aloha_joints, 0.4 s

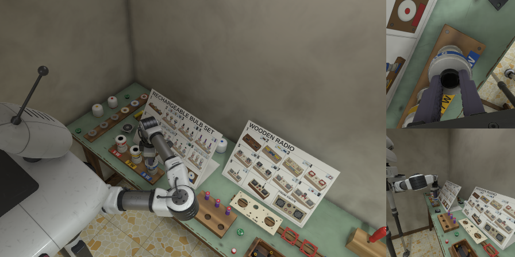R joints 68 103 -83 134 -75 86 116, 579 6 110, 0 0 -100, -76 -65 0, 22. Torso joints 632. Base. Camera 35 -566 1199, 56 37 -74, 62 -78 7
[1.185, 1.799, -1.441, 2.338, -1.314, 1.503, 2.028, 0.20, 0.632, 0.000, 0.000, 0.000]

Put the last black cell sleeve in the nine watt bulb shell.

[1.186, 1.798, -1.440, 2.337, -1.312, 1.503, 2.027, 0.30, 0.632, 0.000, 0.000, 0.000]
